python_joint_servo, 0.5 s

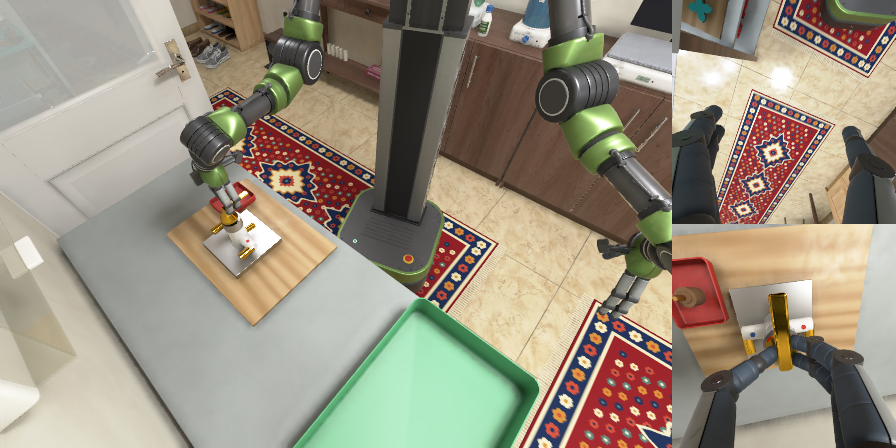R joints 5 23 73 -33 -103 -80, 599 -304 182, 6 10 -99, 34 93 12, 10, tips 0 -13 144, 12 13 146, -12 15 146. L joints 41 33 50 -27 -113 -45, 442 593 139, 0 0 -100, -100 0 0, 126, tips 0 75 145, 12 -74 147, -12 -74 147. Torso joints 773. Base. Camera 973 209 828, -53 -28 -80, -41 91 -5
right.servo_j([0.080, 0.406, 1.281, -0.575, -1.795, -1.393])
right.gripper.move(0.010)
right.move_thumb(0.000, -0.013, 0.144)
right.move_index(0.012, 0.013, 0.146)
right.move_middle(-0.012, 0.015, 0.146)
left.servo_j([0.713, 0.569, 0.873, -0.472, -1.964, -0.779])
left.gripper.move(0.126)
left.move_thumb(0.000, 0.075, 0.145)
left.move_index(0.012, -0.074, 0.147)
left.move_middle(-0.012, -0.074, 0.147)
torso.move(0.773)
base.move(0.000, 0.000, 0.000)

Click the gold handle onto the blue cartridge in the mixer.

right.servo_j([0.079, 0.411, 1.222, -0.569, -1.749, -1.362])
right.gripper.move(0.000)
right.move_thumb(0.000, 0.018, 0.125)
right.move_index(0.012, -0.013, 0.132)
right.move_middle(-0.012, -0.014, 0.131)
left.servo_j([0.711, 0.572, 0.867, -0.471, -1.963, -0.775])
